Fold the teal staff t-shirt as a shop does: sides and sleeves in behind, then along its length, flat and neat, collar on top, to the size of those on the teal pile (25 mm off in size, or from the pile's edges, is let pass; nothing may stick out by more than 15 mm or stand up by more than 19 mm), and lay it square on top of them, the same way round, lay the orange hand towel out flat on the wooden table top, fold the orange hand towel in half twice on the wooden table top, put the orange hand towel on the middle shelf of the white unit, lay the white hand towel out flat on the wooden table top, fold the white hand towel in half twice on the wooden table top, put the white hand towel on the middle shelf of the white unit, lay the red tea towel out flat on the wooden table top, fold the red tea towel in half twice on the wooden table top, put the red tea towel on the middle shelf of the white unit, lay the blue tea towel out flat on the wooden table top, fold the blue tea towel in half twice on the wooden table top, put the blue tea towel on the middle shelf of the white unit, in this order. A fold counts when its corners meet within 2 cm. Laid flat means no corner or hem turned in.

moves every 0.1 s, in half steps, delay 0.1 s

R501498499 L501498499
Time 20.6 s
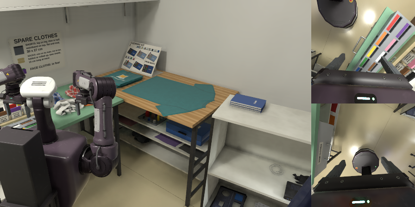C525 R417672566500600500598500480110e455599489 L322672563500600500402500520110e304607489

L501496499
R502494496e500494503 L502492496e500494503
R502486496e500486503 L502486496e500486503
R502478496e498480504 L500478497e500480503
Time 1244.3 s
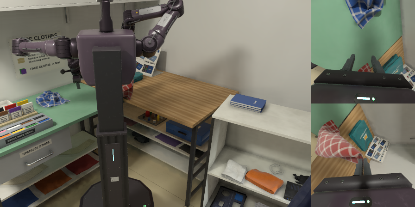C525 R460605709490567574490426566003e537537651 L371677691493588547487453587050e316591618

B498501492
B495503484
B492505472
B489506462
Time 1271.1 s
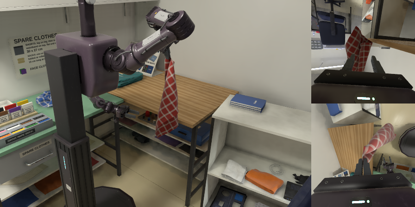C525 R526602617522588542446547430003e530541515 L479710639594507467533500594050e368638655

L511496461500482500500
L517494458500478500500e499520477
L521494457500476500500
L525494459500474500496
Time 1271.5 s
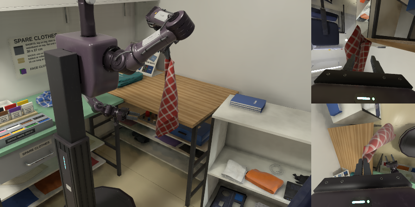C525 R526602617522588542446547430003e530541515 L483709630598507482518500598047e367642650

R499498499 L529496463500474500500
L532496469500476500500
L534496472500478500500
L537496475501480499497
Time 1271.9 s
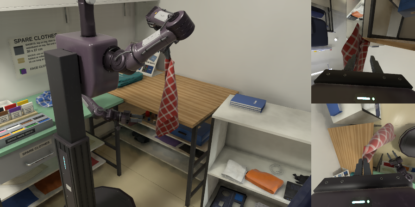C525 R526602617522588542446547430003e530541515 L491708622600507502498500600040e370649641

L541498480500480500500
L544498483500480500500
L549496486500480500500
L549496489500482500500
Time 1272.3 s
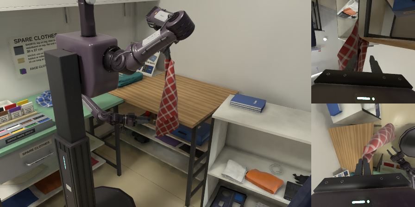C525 R526602617522588542446547430003e530541515 L500708619599507515485500599040e377655630

L541496495500484500500e545514466
L530498498500488500497e535510477
L514498501
hold
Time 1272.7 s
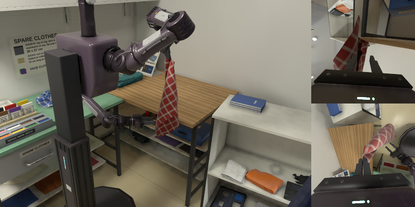C525 R526602616521588542445547430003e530541515 L507707619597507524476500597040e384658625

L497498500
hold
hold
hold
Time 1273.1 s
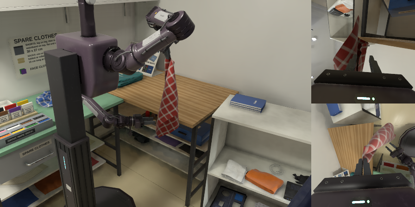C525 R526602616521588542446547430003e530541515 L507707619597507524476500597037e384658625

hold
hold
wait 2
L501498501
L508498503
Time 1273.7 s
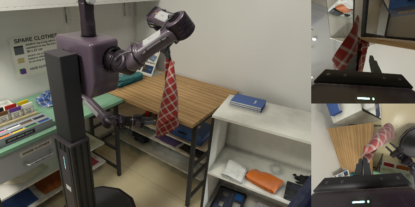C525 R526602616521588542446547430003e530541515 L508707619597507524476500597037e384658625

L517498504
L520500504
L521500505
L522498504
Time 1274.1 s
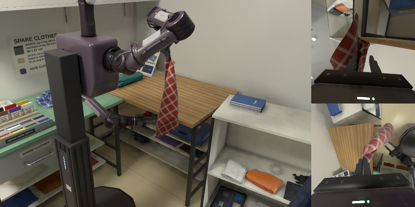C525 R526602616521588542446547430003e530541515 L512707620597507524476500597037e388658624

L521498505
L521498503
L521498503
L521498505
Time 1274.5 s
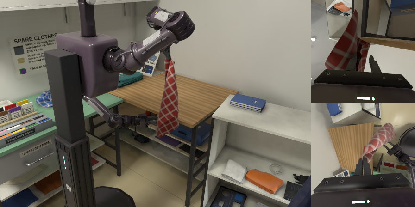C525 R526602616521588542446547430003e530541515 L517707620597507524476500597037e393658623

L521498505
L521498505
L521498505
L521498505
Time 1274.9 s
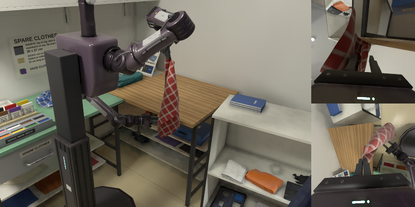C525 R526602616521588542446547430003e530541515 L523707622597507524476500597037e397657622

L522498504
L520498504
L517498504
L511498503
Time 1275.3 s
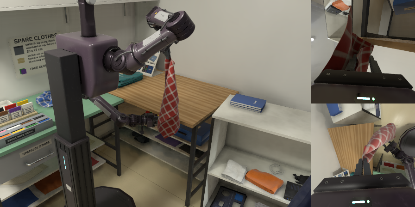C525 R526602616521588542446547430003e530541515 L527707623597507524476500597037e402657620

hold
hold
hold
hold
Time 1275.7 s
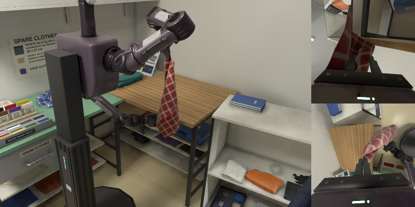C525 R526602616521588542446547430003e530541515 L529707623597507524476500597037e402657620

hold
hold
hold
hold
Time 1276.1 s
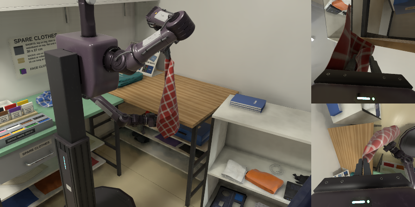C525 R526602616521588542446547430003e530541515 L529707623597507524476500597037e402657620

hold
hold
hold
hold
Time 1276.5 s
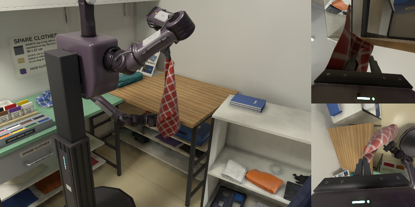C525 R526602616521588542446547430003e530541515 L529707623597507524476500597037e402657620

hold
hold
hold
hold
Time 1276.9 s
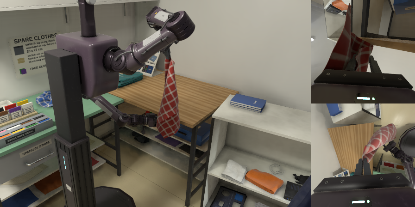C525 R526602616521588542446547430003e530541515 L529707623597507524476500597037e402657620

hold
hold
hold
hold
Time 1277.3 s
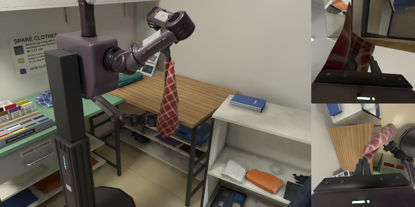C525 R526602616521588542446547430003e530541515 L529707623597507524476500597037e402657620

hold
hold
hold
hold
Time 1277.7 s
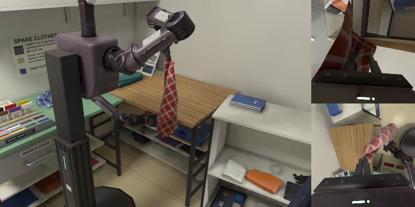C525 R526602616521588542446547430003e530541515 L529707623597507524476500597037e402657620

hold
hold
hold
hold
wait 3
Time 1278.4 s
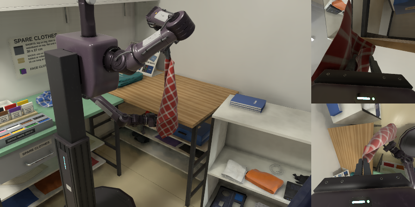C525 R526602616521588542446547430003e530541515 L529707623597507524476500597037e402657620

hold
hold
hold
hold
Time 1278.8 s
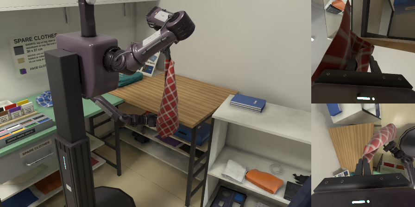C525 R526602616521588542446547430003e530541515 L529707623597507524476500597037e402657620

hold
hold
hold
hold
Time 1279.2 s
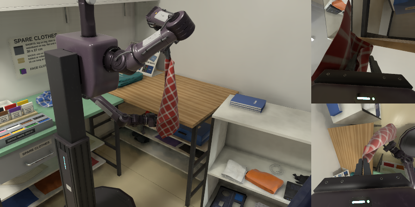C525 R526602616521588542446547430003e530541515 L529707623597507524476500597037e402657620

hold
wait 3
L496498498500500500489
L495498494500500500477
L496498490
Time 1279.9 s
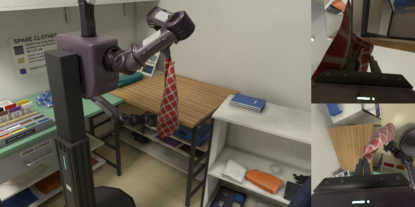C525 R526602616521588542446547430003e530541515 L528707622597507524476500597033e402657620

L499498490500500500463
L498500491
L496500496
L496498498
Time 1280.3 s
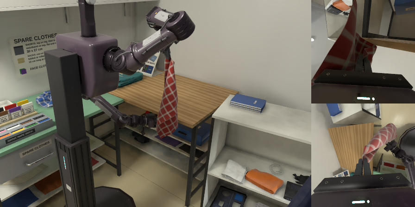C525 R526602616521588542446547430003e530541515 L528707621597507524476500597002e402657619

hold
hold
hold
hold
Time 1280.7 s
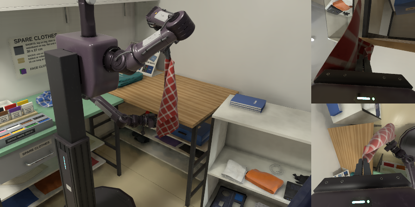C525 R526602616521588542446547430003e530541515 L528707621597507524476500597002e402657619

hold
hold
hold
hold
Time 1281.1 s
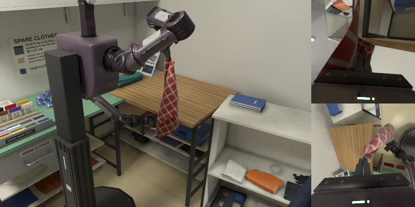C525 R526602616521588542446547430003e530541515 L528707621597507524476500597002e402657619

hold
hold
hold
R497500500 L486494505500504500500
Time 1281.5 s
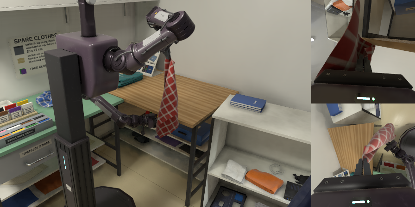C525 R526602616521588542446547430003e530541515 L528707621597507524476500597002e402657619

R499502499501498501500e511514498 L470490511498508504500
R499502499502496506500e517526493 L452484518499514508500e445488570
R500504497504496507500 L442480525498518510500e434478585
R500506497504496507500 L439478528498520510500e432470587
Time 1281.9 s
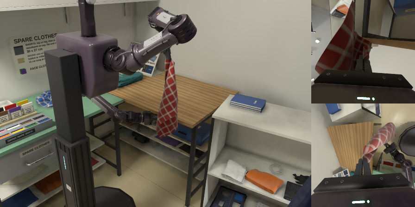C525 R527603616517588545445546430003e533545514 L517704626598514513487500599002e390655633

R500506497504496507500 L442476528499520511500
R502504496504496507500 L442474531501520513500
R503504497504496507500 L443472532501520513500
R503504497504496507500 L444472534499518514500
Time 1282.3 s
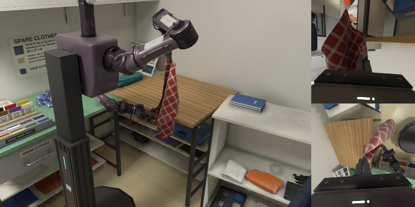C525 R528605616511587547445545430003e534550510 L506699631597523501500499600002e376645649

R503504497505496506500 L445472535500518516500
R503506497505496506500 L448468535502520514500
R502506496502496506500 L448466535502520514500
R503506497502496506500 L450466537500520516500e465430545
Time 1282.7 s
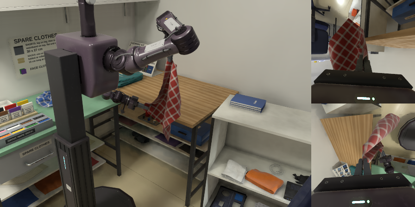C525 R529606615505586550445544429003e535554507 L495693639593534488514499599002e365632660

R503506497504496507500 L452464537500518516500e469432538
R503506497505496509500 L454462536508516515500e470436529
R503508497507496507500 L454462536513514515500
R504508496507496507500 L455460537515512516500
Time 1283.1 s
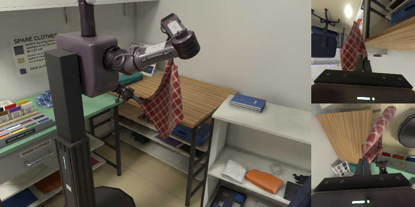C525 R530608615498584554444544429003e536559504 L483684648585548479526495596002e357617667

R504508496505496509500 L457456536515512516500
R504510499505496509500 L458454537516512515500
R504512499504496507500 L459452539516512515500
R504510499504494507500 L461450537516512515500
